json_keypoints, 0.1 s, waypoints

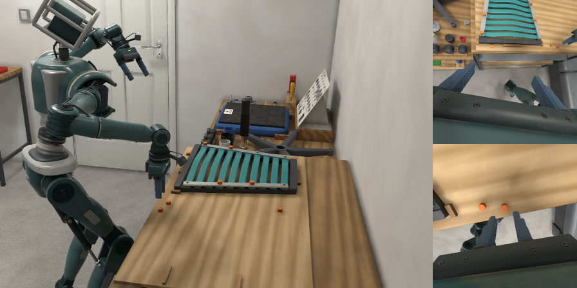R 132 -544 889, 0 0 -100, -71 -71 0, 32. L 323 -36 1160, 26 -54 -80, -86 -51 7, 110. Base. Camera -542 -1752 1641, 55 74 -38, 81 -59 3
{"right": {"points": [132.0, -544.0, 1009.0, 150.5, -525.4, 889.1, 113.7, -562.2, 888.9]}, "left": {"points": [292.1, 28.8, 1256.2, 267.1, -69.4, 1164.6, 378.9, -3.6, 1156.0]}, "base": [0.0, 0.0, 0.000]}

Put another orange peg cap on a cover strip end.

{"right": {"points": [132.1, -543.1, 984.8, 150.6, -525.5, 864.7, 113.3, -561.8, 865.0]}, "left": {"points": [292.0, 28.8, 1255.8, 267.0, -69.3, 1164.3, 378.8, -3.5, 1155.6]}, "base": [0.2, 0.1, 0.001]}
